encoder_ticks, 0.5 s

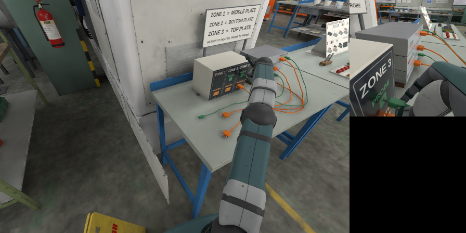R joints 39 59 32 38 53, 739 -500 115, 61 13 -78, 20 -98 -1, 2, tips 14 34 124, 16 57 126, 7 44 65. Torso joints 476. Base. Head -15 42. Camera 21 151 575, 72 -19 -67, -26 -97 0
2489,2723,2411,2478,2650,2,14,34,124,16,57,126,7,44,65,476,0,0,2048,1876,2526

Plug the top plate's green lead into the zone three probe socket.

2487,2729,2398,2485,2650,0,17,46,121,18,45,121,7,45,64,476,0,0,2048,1877,2524
